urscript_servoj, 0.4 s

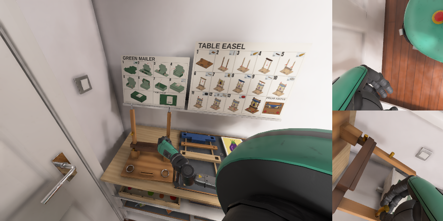R joints -28 45 -14 126 -66 -41 24, 423 -311 991, 71 -68 -19, 71 69 17, 4, tips 14 38 124, 23 58 125, 6 55 125, -10 43 56, -22 41 51. L joints -12 9 5 33 -2 -25 -4, 4 360 482, -68 16 -72, -73 -9 67, 25, tips 15 -27 124, 21 -67 126, 4 -66 125, -12 -68 122, -27 -70 109. Torso joints 371. Base. Head -36 31. Camera 81 -51 1451, 68 -50 -53, -59 -81 1
servoj([-0.4905, 0.7788, -0.2376, 2.1981, -1.1552, -0.7191, 0.4149]) # right
rq_move(245) # right
set_thumb([0.014, 0.038, 0.124]) # right
set_index([0.023, 0.058, 0.125]) # right
set_middle([0.006, 0.055, 0.125]) # right
set_ring([-0.010, 0.043, 0.056]) # right
set_little([-0.022, 0.041, 0.051]) # right
servoj([-0.2112, 0.1642, 0.0938, 0.5718, -0.0274, -0.4401, -0.0715]) # left
rq_move(189) # left
set_thumb([0.015, -0.027, 0.124]) # left
set_index([0.021, -0.067, 0.126]) # left
set_middle([0.004, -0.066, 0.125]) # left
set_ring([-0.012, -0.068, 0.122]) # left
set_little([-0.027, -0.070, 0.109]) # left
set_torso([0.371])
set_base([0.000, 0.000, 0.0000])
set_head([-0.6268, 0.5417])

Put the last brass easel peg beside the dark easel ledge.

servoj([-0.5113, 0.7740, -0.2420, 2.2250, -1.1626, -0.7356, 0.4006]) # right
rq_move(255) # right
set_thumb([0.017, 0.052, 0.119]) # right
set_index([0.021, 0.047, 0.121]) # right
set_middle([0.006, 0.050, 0.123]) # right
set_ring([-0.011, 0.042, 0.056]) # right
servoj([-0.2111, 0.1646, 0.0938, 0.5707, -0.0256, -0.4385, -0.0729]) # left
rq_move(188) # left
set_thumb([0.015, -0.026, 0.124]) # left
set_index([0.021, -0.067, 0.125]) # left
set_head([-0.6254, 0.5422])
